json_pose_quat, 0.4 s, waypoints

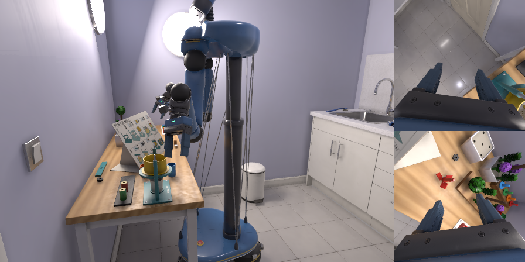R 438 -215 216, 50 0 -87, 85 -21 49, 70. L 79 695 253, 0 49 -87, 83 -48 -27, 70. Base. Camera -106 1423 526, 15 -96 -25, -99 -15 -2
{"right": {"position": [0.438, -0.215, 0.216], "rotation": [0.163, 0.750, 0.609, 0.200], "gripper": 0.070}, "left": {"position": [0.079, 0.695, 0.253], "rotation": [0.224, -0.852, -0.458, -0.119], "gripper": 0.070}, "base": [0.000, 0.000, 0.000]}

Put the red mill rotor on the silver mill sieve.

{"right": {"position": [0.439, -0.215, 0.216]}, "left": {"position": [0.080, 0.694, 0.254], "rotation": [0.225, -0.852, -0.458, -0.119]}, "base": [-0.018, 0.050, 0.001]}
